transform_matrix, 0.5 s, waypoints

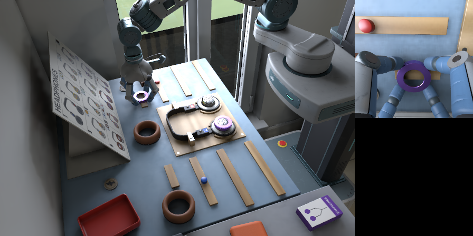R 604 -188 15, 0 0 -100, 70 72 -1, 53, tips 0 -36 157, 36 0 157, 0 36 157, -36 0 157. Camera 716 716 768, -19 -69 -70, -95 31 -5
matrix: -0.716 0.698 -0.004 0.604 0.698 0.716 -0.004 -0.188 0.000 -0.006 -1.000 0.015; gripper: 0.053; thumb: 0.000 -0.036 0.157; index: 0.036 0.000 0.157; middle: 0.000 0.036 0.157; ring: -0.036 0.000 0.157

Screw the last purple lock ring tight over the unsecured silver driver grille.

matrix: -0.719 0.695 -0.004 0.603 0.695 0.719 -0.004 -0.187 0.000 -0.006 -1.000 0.033; gripper: 0.037; thumb: 0.000 -0.025 0.153; index: 0.018 0.000 0.151; middle: 0.000 0.018 0.150; ring: -0.018 0.000 0.150
